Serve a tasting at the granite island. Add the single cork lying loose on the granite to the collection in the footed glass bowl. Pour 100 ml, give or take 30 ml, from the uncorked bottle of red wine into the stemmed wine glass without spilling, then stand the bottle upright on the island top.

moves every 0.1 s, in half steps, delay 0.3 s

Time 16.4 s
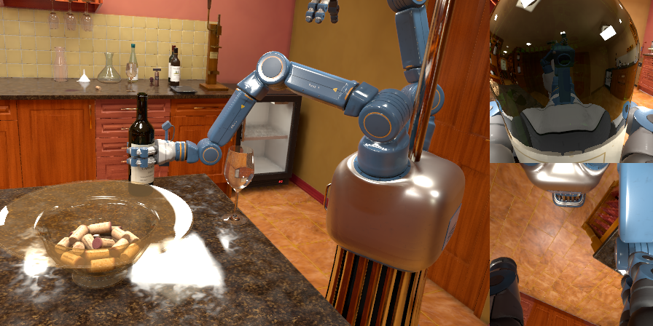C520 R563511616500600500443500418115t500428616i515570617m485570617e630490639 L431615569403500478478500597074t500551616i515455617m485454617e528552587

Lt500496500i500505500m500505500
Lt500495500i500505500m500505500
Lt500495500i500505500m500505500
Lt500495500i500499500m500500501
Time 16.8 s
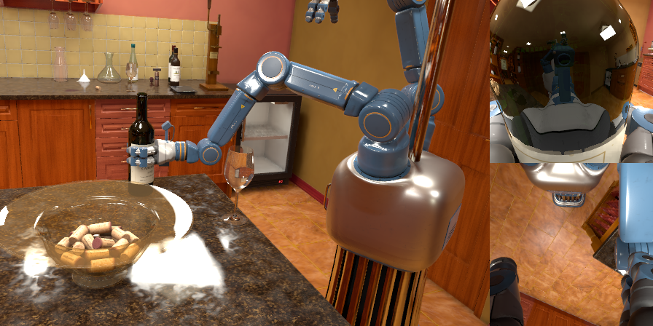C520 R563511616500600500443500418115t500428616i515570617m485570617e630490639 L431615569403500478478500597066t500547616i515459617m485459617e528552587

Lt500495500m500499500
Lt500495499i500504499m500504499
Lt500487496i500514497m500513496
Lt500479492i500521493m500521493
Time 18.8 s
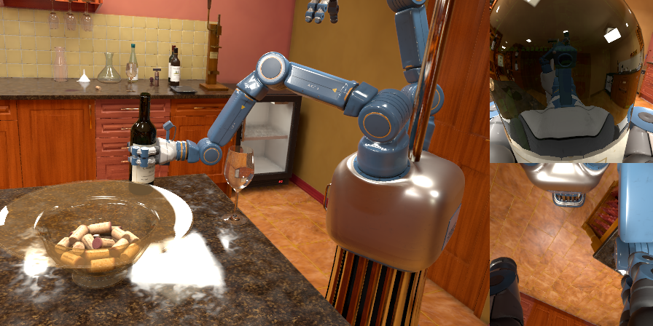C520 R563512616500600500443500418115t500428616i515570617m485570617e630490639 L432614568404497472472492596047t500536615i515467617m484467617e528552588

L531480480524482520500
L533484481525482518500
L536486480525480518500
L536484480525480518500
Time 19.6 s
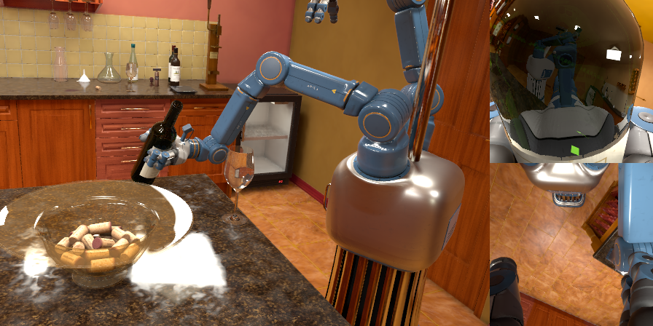C520 R563512617500600500443500418115t500428616i515570617m485570617e630490639 L444608561419486443456450574047t500536614i515467617m485467617e528550587

R504498500 L535482482525480518500
L534484483524480520500e505482498
L534484483524480520500
L534484485526482521500
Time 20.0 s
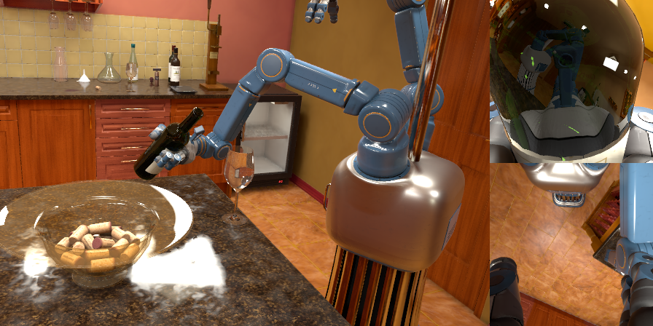C520 R563512616500600500443500418115t500428616i515570617m485570617e630490639 L451606557429486431455434560047t500536614i515467617m485467617e529547586

L532486485527482519500
L530484484525482518500
L524486488521482517500
L521488491519486516500
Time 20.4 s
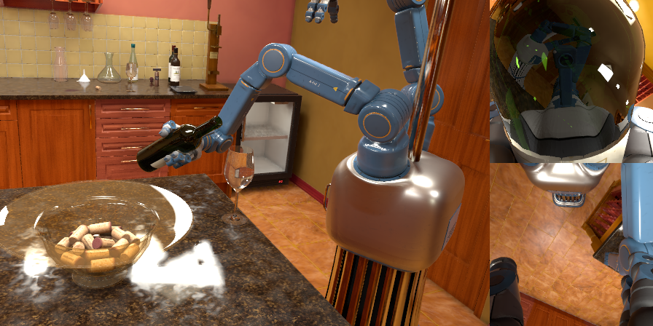C520 R563511616500600500443500418115t500428616i515570617m485570617e630490639 L459603553443491418459417538047t500536614i515467617m485467617e530543585

L516490493515490512500
L510490495508494507500
L505494498505496504500
hold
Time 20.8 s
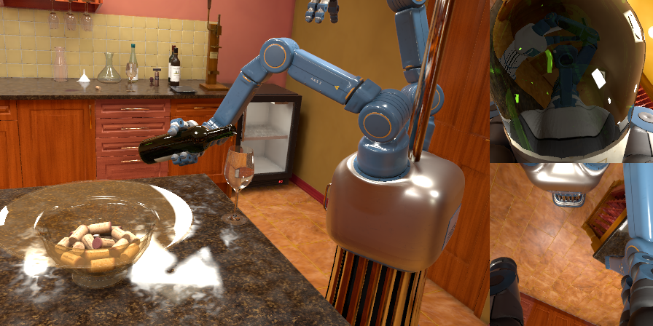C520 R563511616500600500443500418115t500428616i515570617m485570617e630490639 L464601551455498411467408519047t500536614i516467617m485467617e530539582

L503496499504500501500
hold
hold
hold
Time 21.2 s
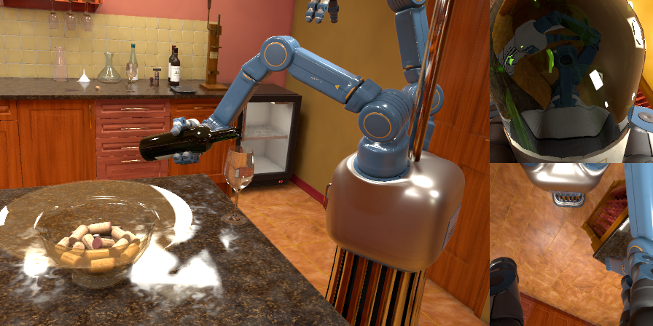C520 R563511616500600500443500418115t500428616i515570617m485570617e630490639 L465601550458499409469406515047t500536614i516467617m485467617e530538582

hold
hold
L502494501
hold
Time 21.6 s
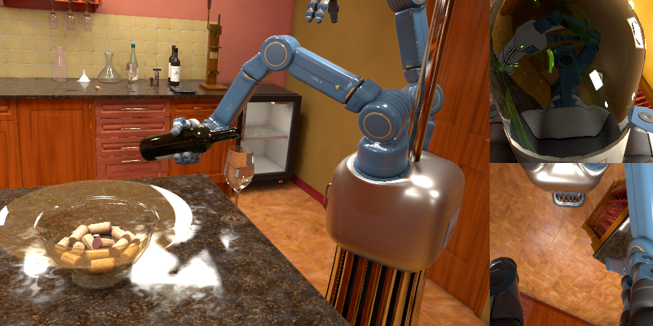C520 R563511616500600500443500418115t500428616i515570617m485570617e630490639 L466601550458500409469406515047t500536614i516467617m485467617e530538582

hold
hold
L500490500506500507500
L497486501508500512500
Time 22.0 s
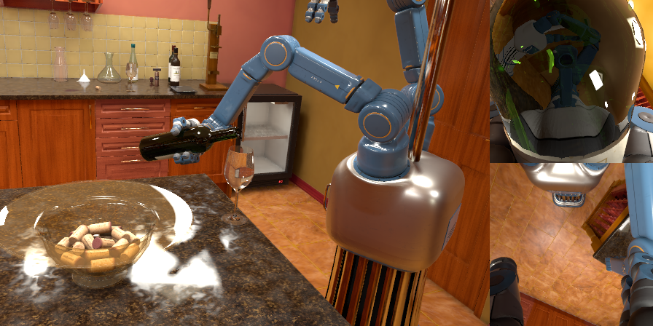C520 R563511616500600500443500418115t500428616i515570617m485570617e630490639 L465600550458500409469406515047t500536614i516467617m485467617e530537582

L497482501509500516500
L499480502510500519500
L499478502510500519500
L499478502510500519500
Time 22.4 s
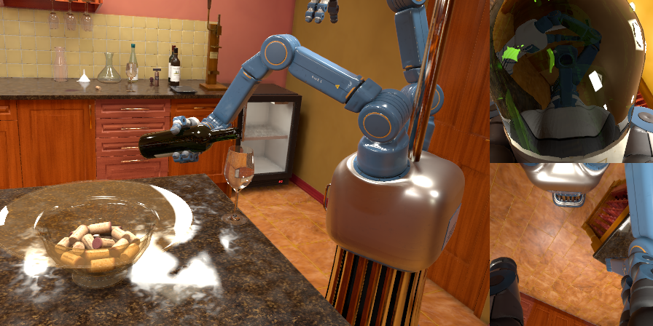C520 R563511616500600500443500418115t500428616i515570617m485570617e630490639 L465599550458500409472405513047t500536614i516467617m485467617e530537581

L499480502511500517500
L502480501509500514500
L502480501508500514500
L503480499506500511500t500479493i499521492m499521492
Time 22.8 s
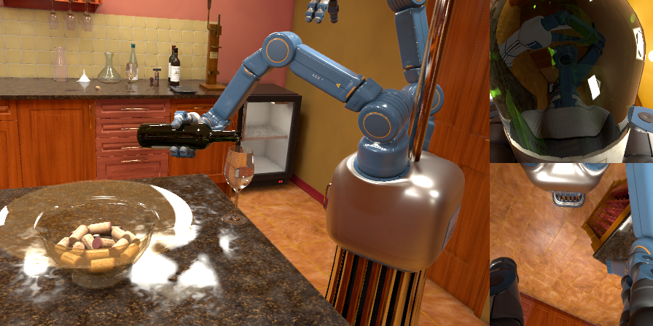C520 R563511616500600500443500418115t500428616i515570617m485570617e630490639 L464596551458500409485401507047t500536614i516467617m485467617e531535581

L503482499505500509500
L503484499505500509500
L502486501503500508500
L503488499504500506500
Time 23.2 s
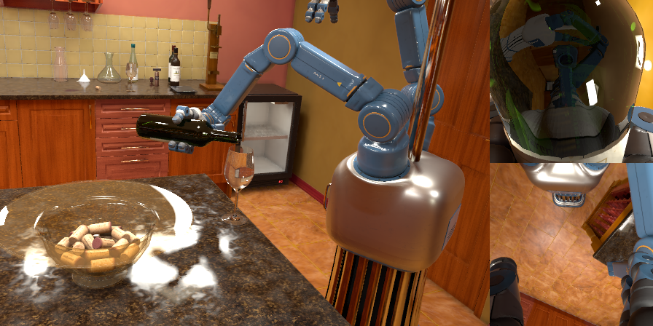C520 R563511616500600500443500418115t500428616i515570617m485570617e630490639 L464593551458500409493400503047t500536614i516467617m485467617e532532580

L504490500
L504492500503500503500
hold
hold
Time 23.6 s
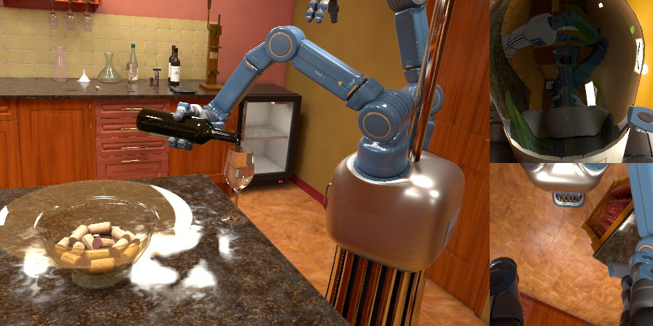C520 R563511616500600500443500418115t500428616i515570617m485570617e630490639 L464590551458500409499400500047t500536615i516467617m485467617e533531580

hold
hold
hold
hold
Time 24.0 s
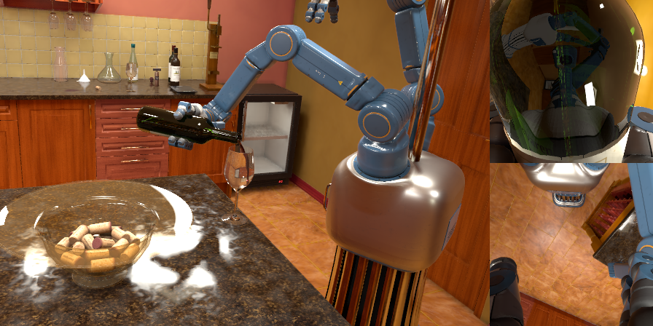C520 R563511616500600500443500418115t500428616i515570617m485570617e630490639 L464590551458500409500400500047t500536615i516467617m485467617e533530579

hold
hold
hold
hold
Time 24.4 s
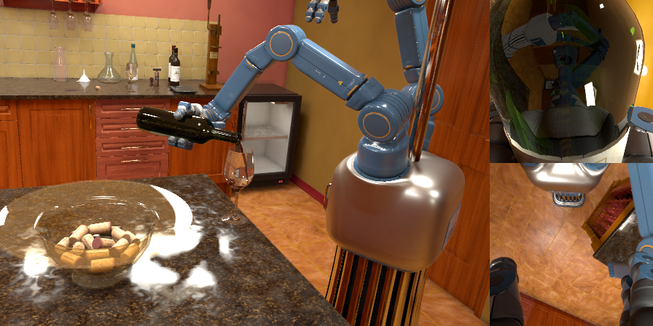C520 R563511616500600500443500418115t500428616i515570617m485570617e630490639 L464590551458500409500400500047t500536615i516467617m485467617e533530579

hold
hold
hold
hold
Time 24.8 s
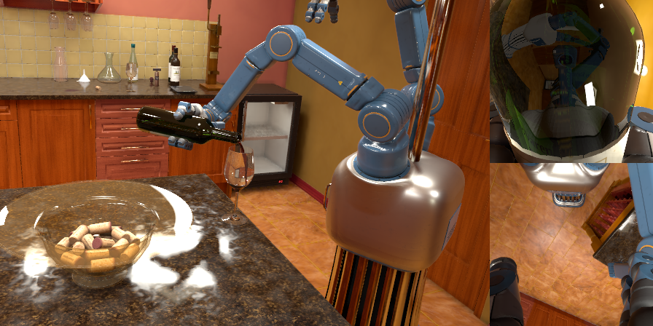C520 R563511616500600500443500418115t500428616i515570617m485570617e630490639 L464590551458500409500400500047t500536615i516467617m485467617e533530579

hold
L502492501
L502490501503500503500
L503490499504500506500
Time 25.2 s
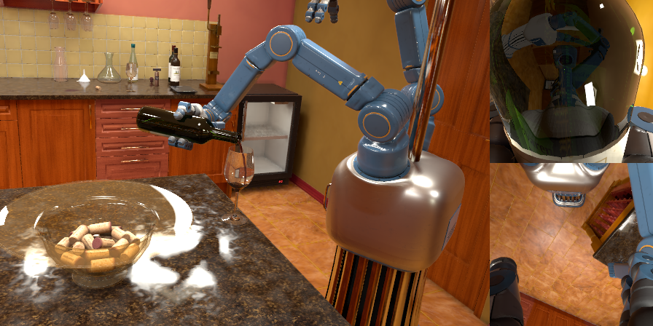C520 R563511616500600500443500418115t500428616i515570617m485570617e630490639 L464590551458500409500400500047t500536615i516467617m485467617e533530579

L503490499
L503490499503500503500
L503492499503500503500
hold
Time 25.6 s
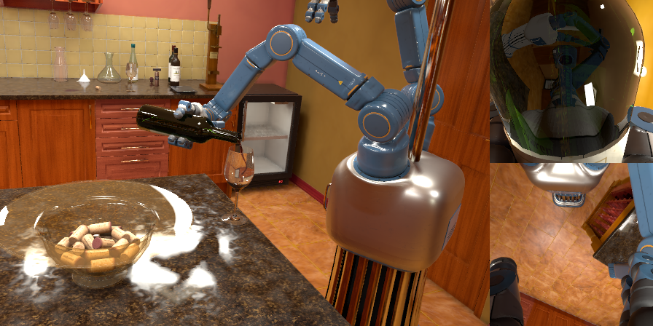C520 R563511616500600500443500418115t500428616i515570617m485570617e630490639 L464589551458500409501400499047t500536615i516467617m485467617e533530579

hold
hold
hold
hold
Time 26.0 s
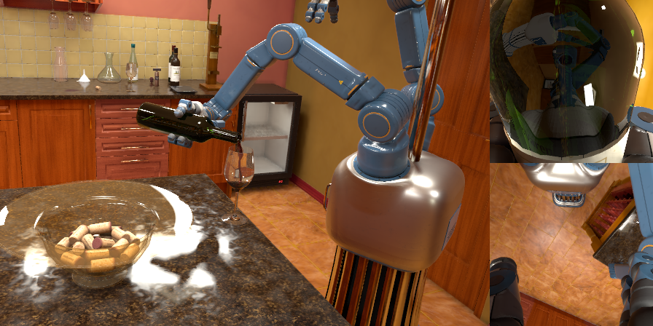C520 R563511616500600500443500418115t500428616i515570617m485570617e630490639 L464588551458500409503400498047t500536615i516467617m485467617e533529579

hold
hold
hold
hold
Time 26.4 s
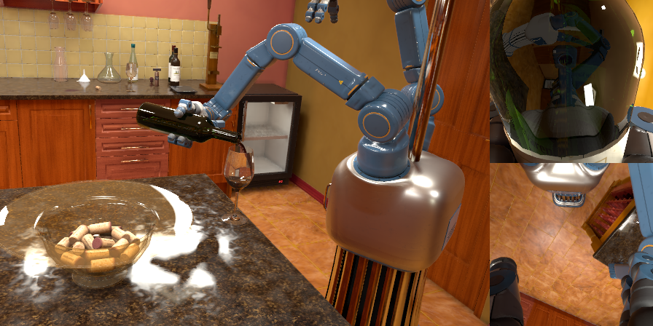C520 R563511616500600500443500418115t500428616i515570617m485570617e630490639 L464588551458500409503400498047t500536615i515467617m485467617e533529579

hold
hold
Li498521491m499521491
hold
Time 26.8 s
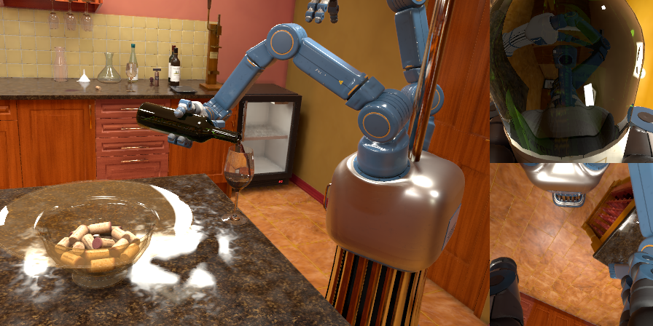C520 R563511616500600500443500418115t500428616i515570617m485570617e630490639 L464588551458500409503400498047t500536615i515467617m485467617e533529579

hold
hold
hold
hold
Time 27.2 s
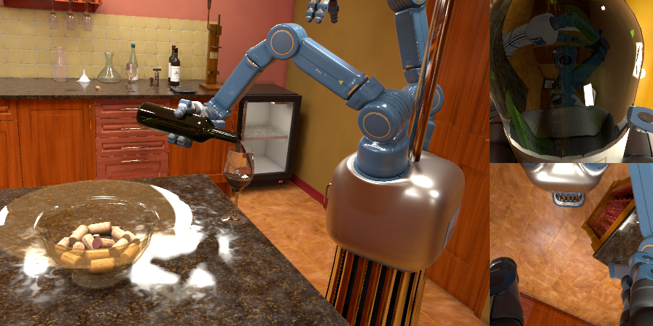C520 R563511616500600500443500418115t500428616i515570617m485570617e630490639 L464588551458500409503400498047t500536615i515467617m485467617e533529579

hold
hold
hold
L502502501501500498500
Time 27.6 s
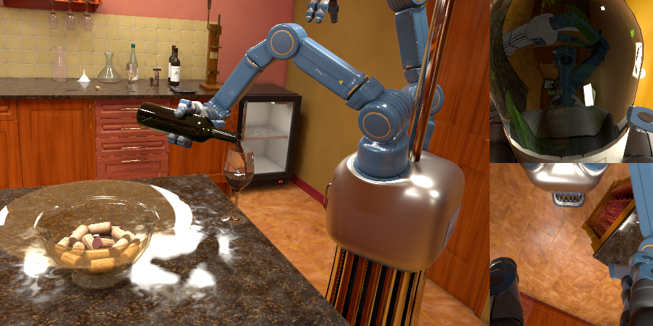C520 R563511616500600500443500418115t500428616i515570617m485570617e630490639 L464588551458500409503400498047t500536615i515467617m485467617e533529579

L502512501498500493500
L502520501495500485500
L502526501493500480500
L503528499489500474500
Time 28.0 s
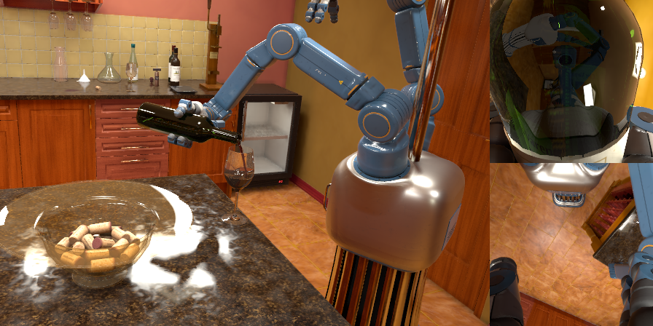C520 R563511616500600500443500418115t500428616i515570617m485570617e630490639 L464588551458500409503400498047t500536615i515467617m485467617e533529579

L503528499486500471500
L503526499486502471500
L499522502486504471500
L491516505483510476500
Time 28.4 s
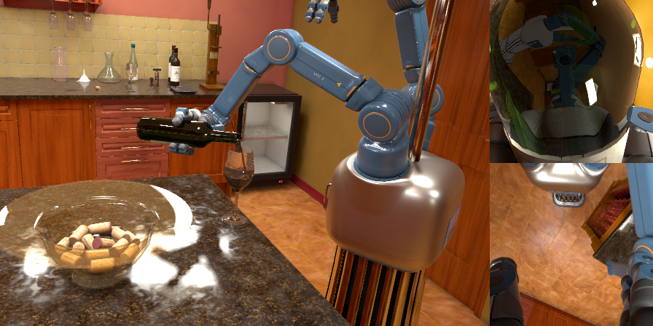C520 R563511616500600500443500418115t500428616i515570617m485570617e630490639 L464594551458501409490401504047t500536615i515467617m485467617e531534580

L482512508479516481500
L474508511479518483500
L471506514479518483500
L471504514479520483500
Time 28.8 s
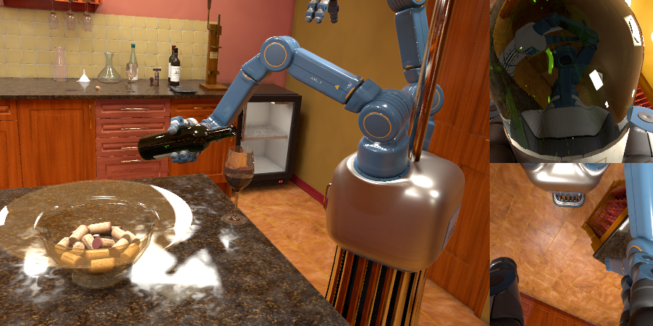C520 R563511616500600500443500418115t500428616i515570617m485570617e630490639 L463601551454498411466408520047t500536615i515467617m485467617e530539582

L470504516479520481500
L472504517479518481500
L473504515479518483500
L470504516479520483500
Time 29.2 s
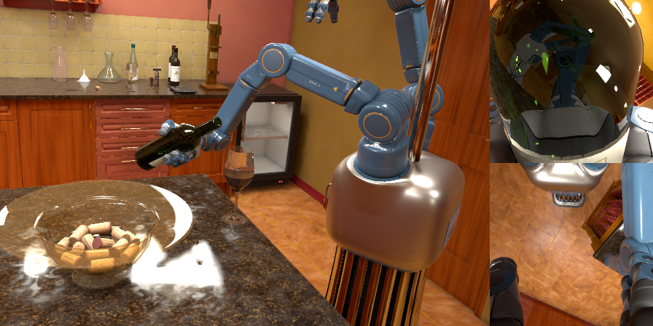C520 R563511616500600500443500418115t500428616i515570617m485570617e630490639 L457603554441490420458419541047t500536615i515467617m485467617e529544585

L469502518479520483500
L469504518479520481500
L471502519479520481500
L471502519479520481500
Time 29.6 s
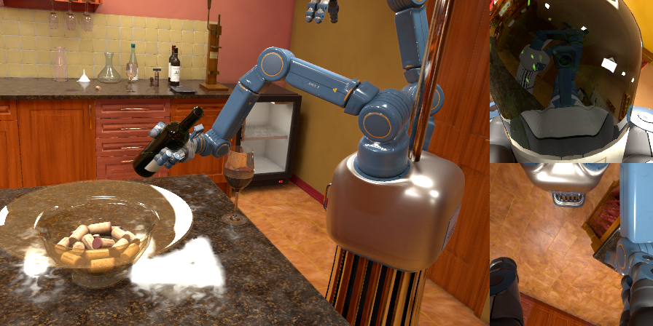C520 R563511616500600500443500418115t500428616i515570617m485570617e630490639 L450605558429486431455434560047t500536615i515467617m484467617e529547586

L471502519479518483500
L471502519479518483500
L471504519478520480500i501521491m500521491
L474504518478520480500
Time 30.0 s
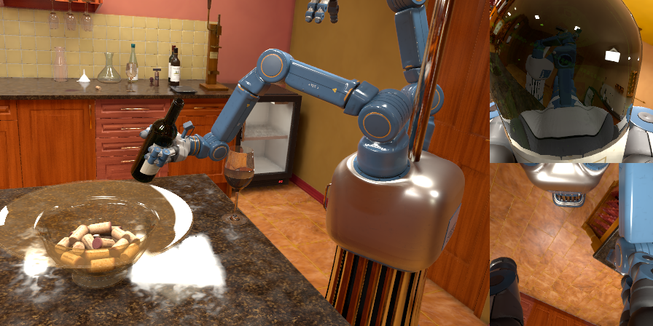C520 R563511616500600500443500418115t500428616i515570617m485570617e630490639 L443607562418486445457453577047t500536615i514467617m484467617e529549587

L479504515479520481500
L482506512479518481500
L485506511479518481500
L490508509481516484500
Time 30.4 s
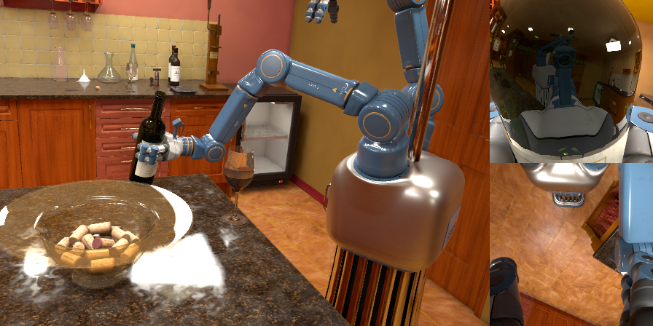C520 R563511616500600500443500418115t500428616i515570617m485570617e630490639 L436608566409490460464474589047t500536615i515467617m484467617e529550587

L496508505484514487500
L499508502491508490500
L500508500498504495500
L500510500499502497500e500512506
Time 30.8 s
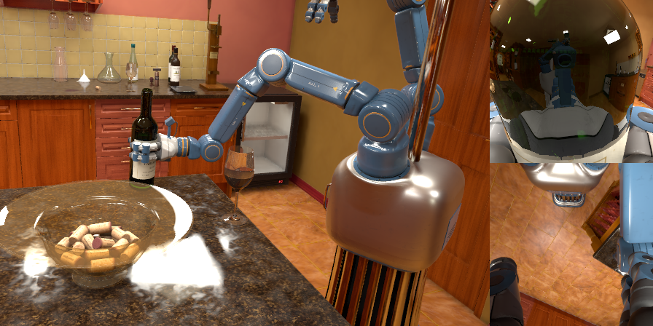C520 R563511616500600500443500418115t500428616i515570617m485570617e630490639 L432611569404496473474493596047t500536615i515467617m484467617e528549587

L502510501e501512509
L502502501e501502503
Le499498497
hold
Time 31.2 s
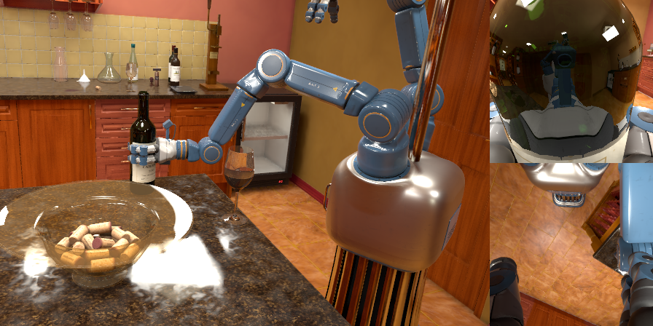C520 R563511616500600500443500418115t500428616i515570617m485570617e630490639 L431614569402500478478499598047t500536615i515467617m484467617e528550587

hold
L503498499
L503500499t500487497i500514495m500514495
Lt500498500i500503500m500503500
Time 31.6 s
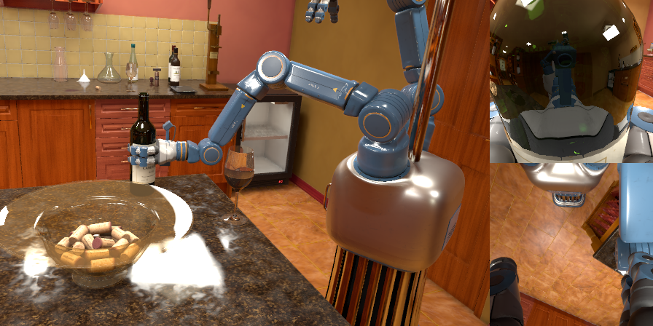C520 R563511616500600500443500418115t500428616i515570617m485570617e630490639 L431614569402500478478499598047t500536615i515467617m484467617e528551587

Lt500501500i500499500m500499500
Lt500501500i500499500m500499500
Lt500501500i500499500m500499500
L502500501500500500500t500501500i500499500m500499500
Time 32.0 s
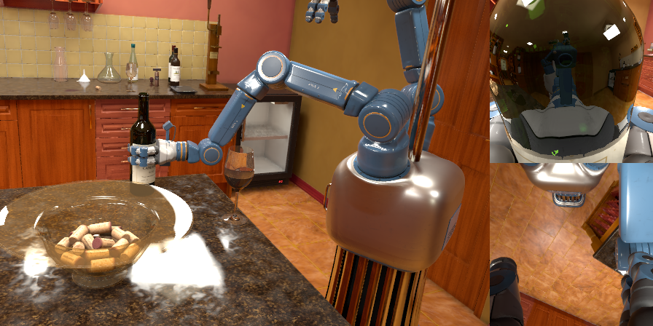C520 R563511617500600500443500418115t500428616i515570617m485570617e630490639 L431615569402500478478500598048t500537615i515466617m485466617e528551587

Lt500507500i500492500m500492500
Lt500514500i500484499m500484499
Lt500522499i500476498m500476498
Lt500520500i500479500m500479500
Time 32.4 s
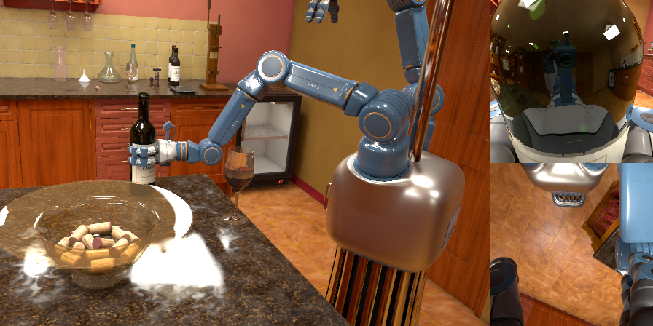C520 R563511616500600500443500418115t500428616i515570617m485570617e630490639 L432615569403500478478500597054t500540615i515464617m485464617e528551587

Lt500514500i500484500m500484500
Lt500509500i500490500m500490500
L501498498
Lm500497500
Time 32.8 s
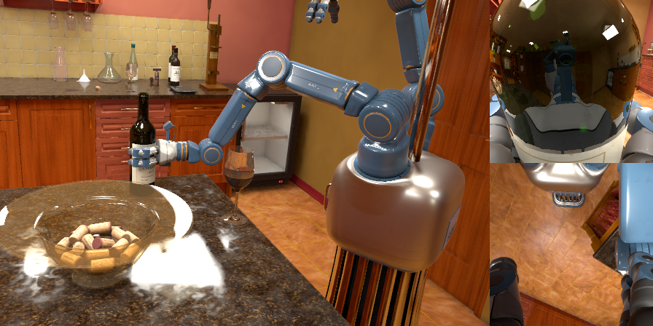C520 R563511616500600500443500418115t500428616i515570617m485570617e630490639 L432615569403500478478500597091t500558616i515445617m485445617e528551587

hold
hold
L504500501
L514500503
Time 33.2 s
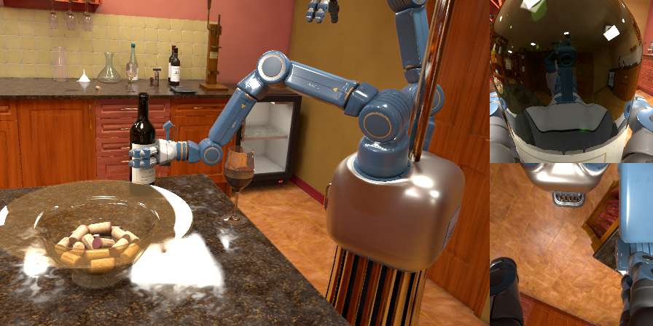C520 R563511616500600500443500418115t500428616i515570617m485570617e630490639 L432615569403500478478500597109t500567616i515435617m485435617e528551587

L530498505
L551494512
L569492516
L579488518
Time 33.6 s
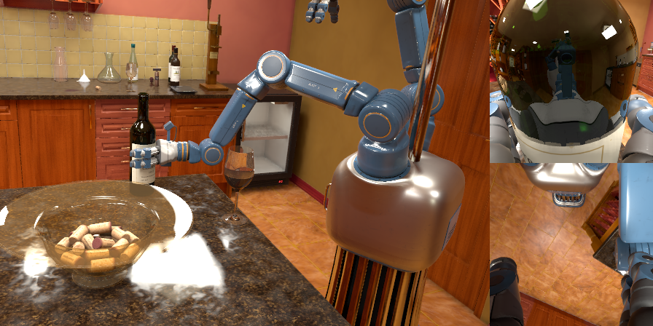C520 R563511616500600500443500418115t500428616i515570617m485570617e630490639 L433615569403500478478500597110t500567616i515435617m485434617e529550588

L581486517
L577488517
L565488515e527476524
L546492509
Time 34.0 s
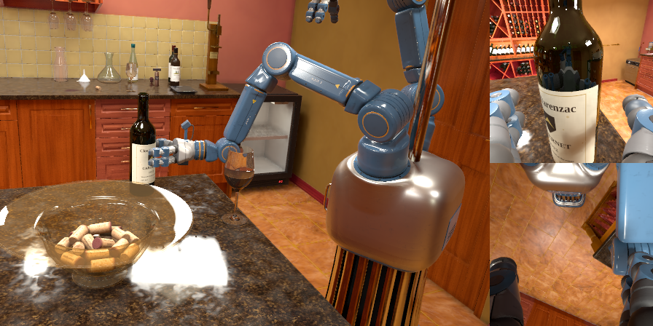C520 R563511616500600500443500418115t500428616i515570617m485570617e630490639 L444614572402500478478500598110t500567616i515435617m485434617e533544592

L526496506
L510498502
hold
hold
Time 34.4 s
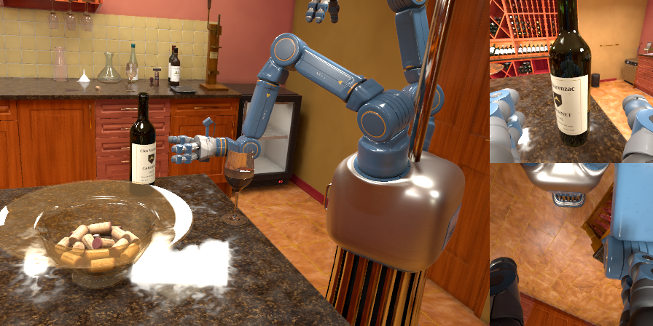C520 R563511616500600500443500418115t500428616i515570617m485570617e629490639 L461611576402500478478500598110t500567616i515435617m485434617e538538596

hold
hold
hold
L500502500
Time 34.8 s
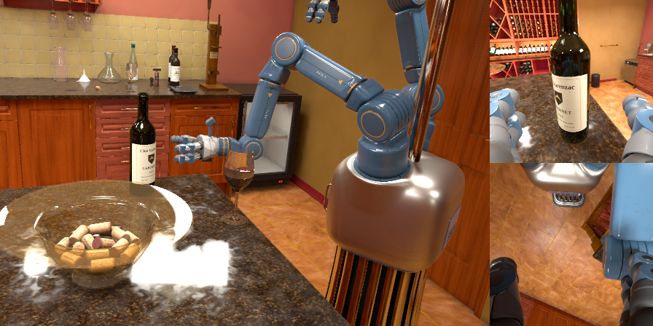C520 R563511616500600500443500418115t500428616i515570617m485570617e629490639 L462611576402500478478500598110t500567616i515435617m485434617e539538596

hold
hold
hold
hold
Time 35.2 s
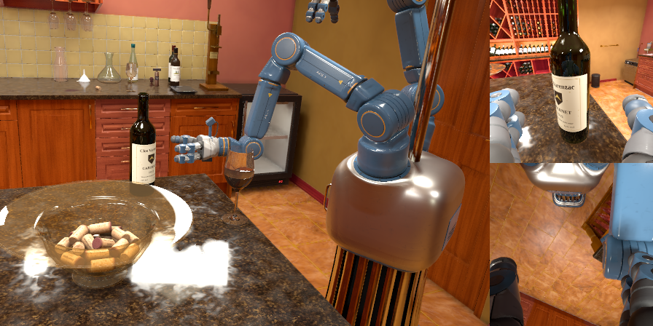C520 R563511616500600500443500418115t500428616i515570617m485570617e630490639 L462611576402500478478500598110t500567616i515435617m485434617e539538597

hold
hold
hold
hold
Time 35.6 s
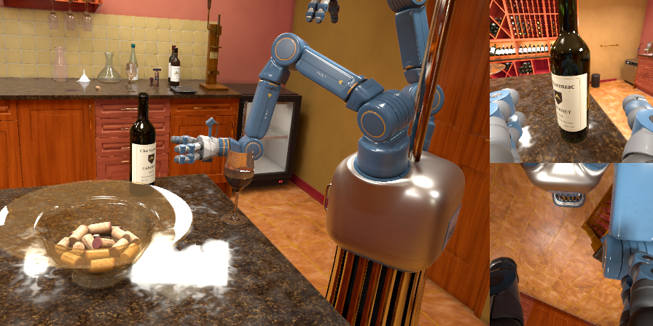C520 R563511616500600500443500418115t500428616i515570617m485570617e630490639 L462611576403500478478500597110t500567616i515435617m485434617e539538597

hold
hold
hold
hold
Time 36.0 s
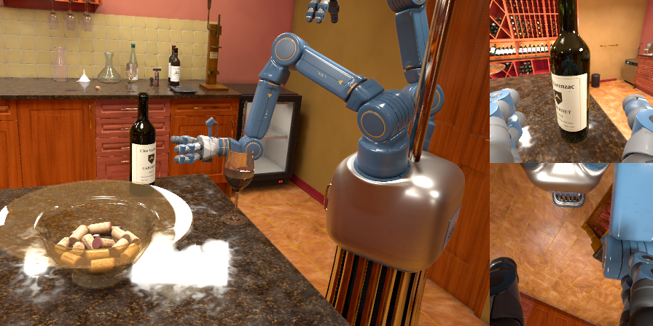C520 R563511616500600500443500418115t500428616i515570617m485570617e630490639 L462611576403500478478500597110t500567616i515435617m485434617e539538597

hold
hold
hold
hold
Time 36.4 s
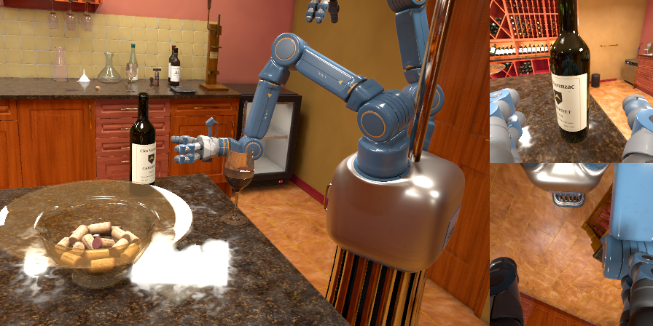C520 R563511616500600500443500418115t500428616i515570617m485570617e629490639 L462611576403500478478500597110t500567616i515435617m485434617e539538597

hold
hold
hold
hold
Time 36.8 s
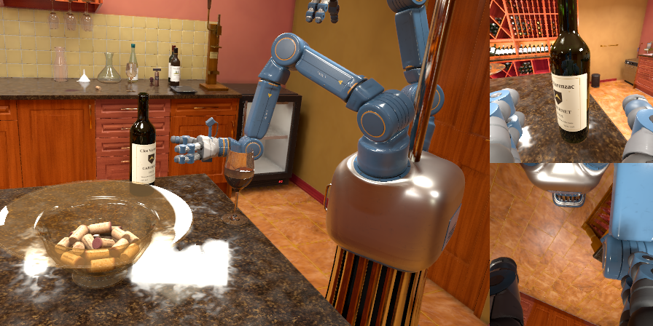C520 R563511616500600500443500418115t500428616i515570617m485570617e629490639 L462611576403500478478500597110t500567616i515435617m485434617e539538597

done
